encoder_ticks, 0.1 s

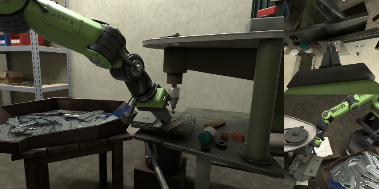R joints 7 107 -16 15 -26 9 -11, 691 0 488, 66 24 -71, -45 88 -12, 6. Torso joints 14. Camera 403 -458 654, 40 90 -17, 91 -41 1
2129,3269,1869,2224,1747,2152,1928,6,14

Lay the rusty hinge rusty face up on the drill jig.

2132,3272,1890,2218,1753,2164,1909,18,14
